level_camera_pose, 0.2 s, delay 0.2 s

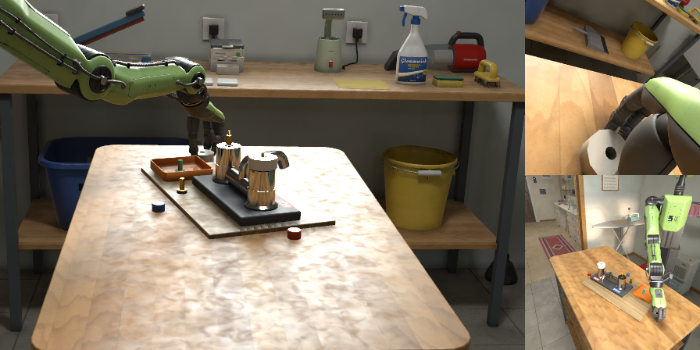R -118 528 1944, 0 100 0, 45 0 89, 48, tips 15 13 124, 24 76 125, 6 77 125, -10 41 66. Base. Camera 547, 1 28 96, 100 -4 0
R470632736500600500545500589048t500500500i500500500m500500500r500500500 B500500500

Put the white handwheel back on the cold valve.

R471628734500600500546500589029t502525496i499490498m500488497r500500496
